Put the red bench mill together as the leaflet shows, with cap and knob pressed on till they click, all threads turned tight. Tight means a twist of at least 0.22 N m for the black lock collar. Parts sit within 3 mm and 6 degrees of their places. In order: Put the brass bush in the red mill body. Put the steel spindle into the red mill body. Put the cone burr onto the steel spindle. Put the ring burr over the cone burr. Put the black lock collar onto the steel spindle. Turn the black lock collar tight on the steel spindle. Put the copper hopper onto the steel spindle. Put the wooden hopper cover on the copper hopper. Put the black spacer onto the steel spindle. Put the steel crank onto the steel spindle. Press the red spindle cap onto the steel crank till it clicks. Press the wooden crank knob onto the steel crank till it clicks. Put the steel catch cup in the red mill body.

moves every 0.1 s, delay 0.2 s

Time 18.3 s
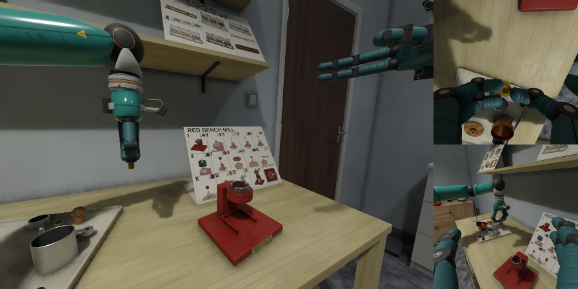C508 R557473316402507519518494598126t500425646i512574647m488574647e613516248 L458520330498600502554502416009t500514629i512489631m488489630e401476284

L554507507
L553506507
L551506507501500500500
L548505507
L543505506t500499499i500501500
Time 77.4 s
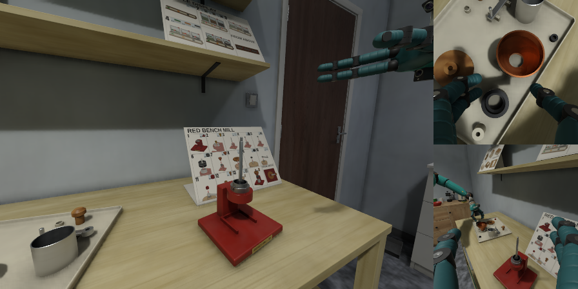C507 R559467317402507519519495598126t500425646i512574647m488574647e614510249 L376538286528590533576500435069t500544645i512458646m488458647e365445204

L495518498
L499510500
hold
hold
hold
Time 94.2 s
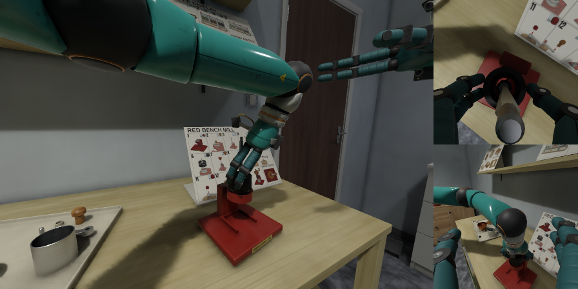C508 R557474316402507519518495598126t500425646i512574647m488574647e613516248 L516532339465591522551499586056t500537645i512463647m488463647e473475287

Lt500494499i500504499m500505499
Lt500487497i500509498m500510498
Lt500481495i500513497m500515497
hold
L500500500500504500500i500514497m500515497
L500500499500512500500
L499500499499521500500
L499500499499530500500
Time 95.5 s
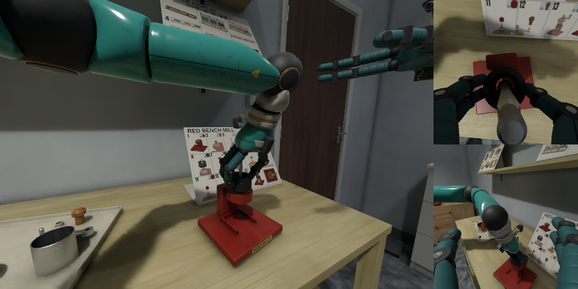C507 R559467317402507519519495598126t500425646i512574647m488574647e614510248 L517525339488591541596499529050t500533645i512466646m488466646e450467294

L496501500499550500500
L497501501499549500500
L497501501499546500500
L497501502499544500500e484504498
L498501503499543500500
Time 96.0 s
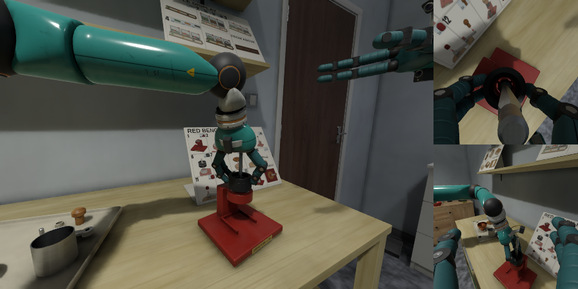C507 R559467317402507519519495598126t500425646i512574647m488574647e614510248 L517525339523591535584500446050t500533645i512466646m488466646e433468294

L498501503499543500500
L499501503499543500500
L499501503500544500500
L500501503500540500500
L500501503500531500500
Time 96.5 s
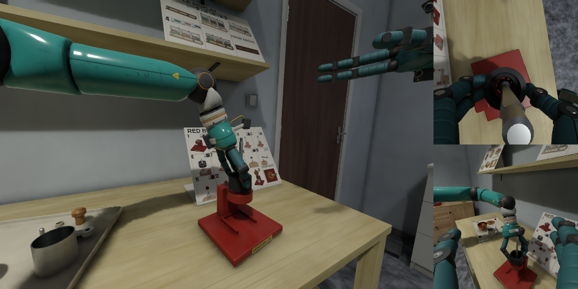C507 R559467317402507519519495598126t500425646i512574647m488574647e614510249 L516525340541591503510499400050t500533645i512467646m488466646e432473294

L500501502500524500500
L500500502500519500500
L500500502500514500500
L500500501500508500500
hold
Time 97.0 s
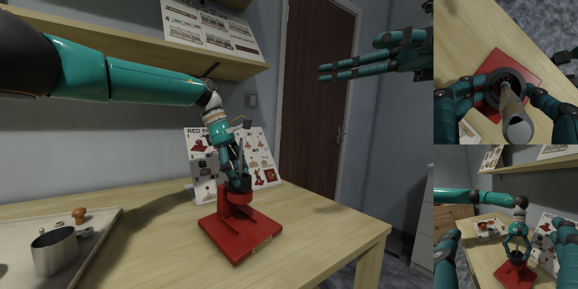C507 R559467317402507519519495598126t500425646i512574647m488574647e614510249 L516525340538591483460499408050t500533645i512467646m488466646e444475295

L500501501500501501500
hold
hold
hold
Lt500490498i500507499m500508499
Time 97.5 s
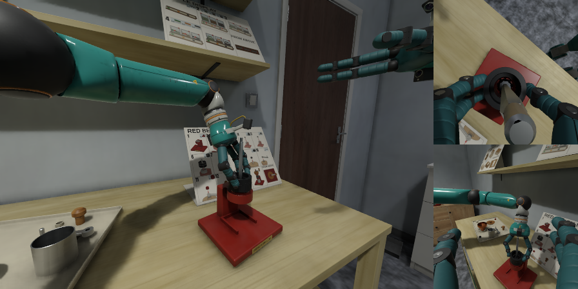C507 R559467317402507519519494598126t500425646i512574647m488574647e614510249 L516525340537591481456499410050t500533645i512467646m488466646e446474295

Lt500499500i500501500m500501500
Lt500501500i500499500m500499500
Lt500502500i500497500m500497500
Lt500503500i500496500m500496500
L500500500t500506500i500493500m500494500
Lt500506500
Lt500504500
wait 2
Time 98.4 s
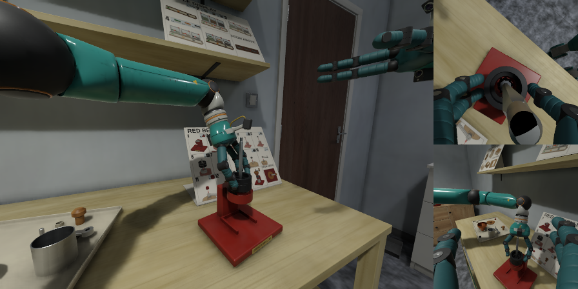C507 R559467317402507519519495598126t500425646i512574647m488574647e614510248 L516525340537591481456499410065t500542645i512459646m488460646e446474295

L500500500500496500500
L500500499500488500500
L499501499501478500500
L500500498501470499500
L500500497501464499500
L500501497500460500500
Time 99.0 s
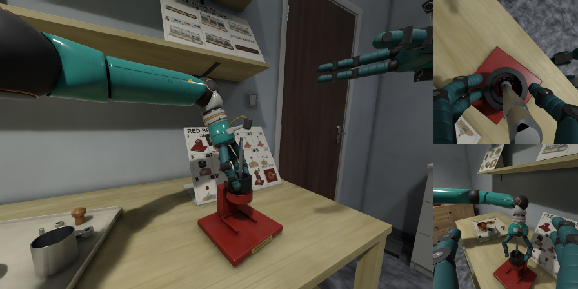C507 R559467317402507519519495598126t500425646i512574647m488574647e614510248 L516526340539591488473499404066t500542645i512459646m488459646e439474295

L501500497500458500500
L501499498501457500500
L501500498500457500500
L502500498500456499500e509494502
L503500499500455500500
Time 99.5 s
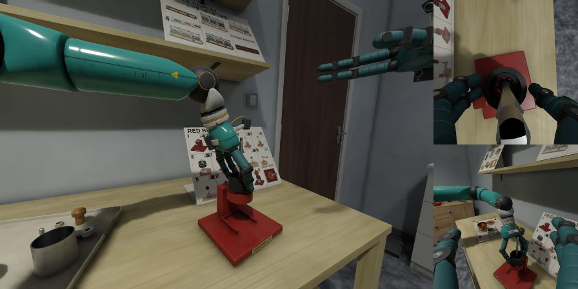C507 R559467317402507519519495598126t500425646i512574647m488574647e614510248 L516525339535591523552501415066t500542645i512459646m488459646e429468294

L503500499500452500500
L503498500501448500500
L503500500501446500500
L504500501500445501500
L504500502500446501500
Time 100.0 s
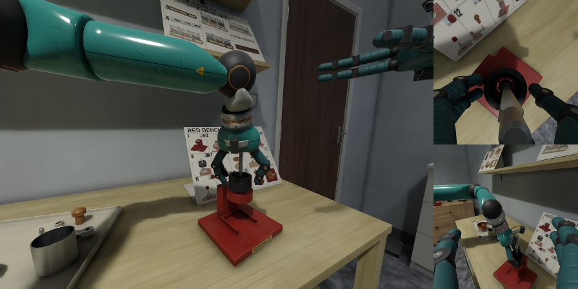C507 R559467317402507519519494598126t500425646i512574647m488574647e614510249 L517525339505591542599500489066t500542645i512459646m488459646e445466295

L503500501501451500500
L502499501501459500500
L501499501501470500500
L501500501501479500500
L500500501500483500500
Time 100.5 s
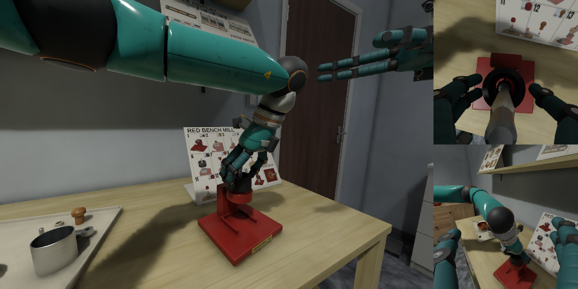C507 R559467317402507519519495598126t500425646i512574647m488574647e614510249 L517525340470591529571500571066t500542645i512459646m488459646e469468290

L500500501500486500500
L500500500500492501500
hold
hold
L500500501
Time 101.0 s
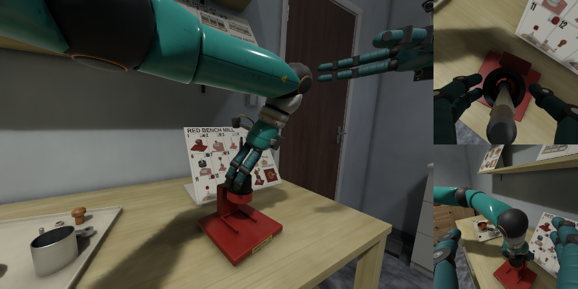C507 R559467317402507519519495598126t500425646i512574647m488574647e614510249 L517525339463591521551501586066t500542645i512459646m488459646e476469287

hold
hold
Lt500496500i500504500m500504500
Lt500493501i500507501m500507501
Lt500495500i500504500m500504500
Li500502500m500502500
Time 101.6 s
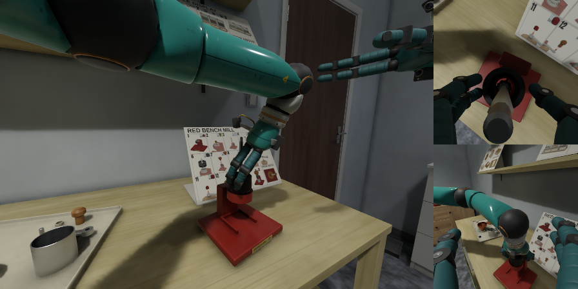C507 R559467317402507519519495598126t500425646i512574647m488574647e614510249 L517525340463591521551501586063t500541645i512460646m488460646e476469287

Lt500495500i500505500m500499500
hold
Lt500495500i500500501
Lt500495499i500505500m500506500
Lt500488497i500510498m500511499
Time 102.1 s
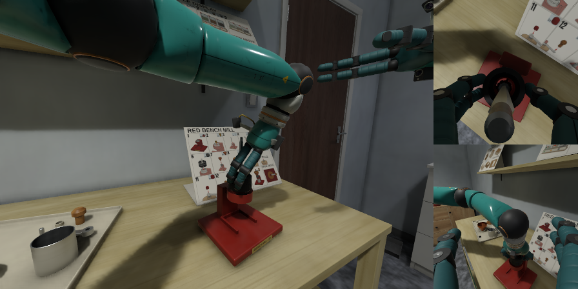C507 R559467317402507519519495598126t500425646i512574647m488574647e614510249 L517525340463591521551501586052t500533645i512465647m488464647e476469287

Lt500483496i500515497m500515498
L500500500500502500500t500484496
L500500499500509499500t500482495i500516497m500515497
L500500499500518499500
L499501499500527500500
L499501498500534500500
L498501498499542500500
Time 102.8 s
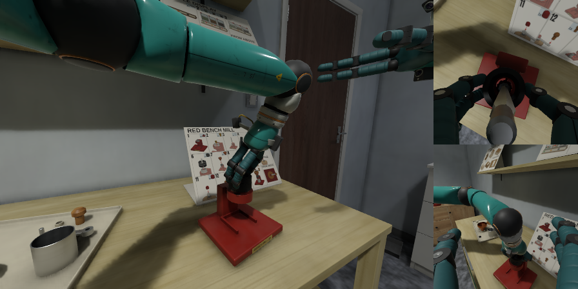C507 R559467317402507519519495598126t500425646i512574647m488574647e614510249 L517525340470591530571500570050t500532645i512466647m488465646e467467291

L498501498499547500500
L497501498499549499500
L497501499499550499500
L497501499499551500500
L497502500499549500500
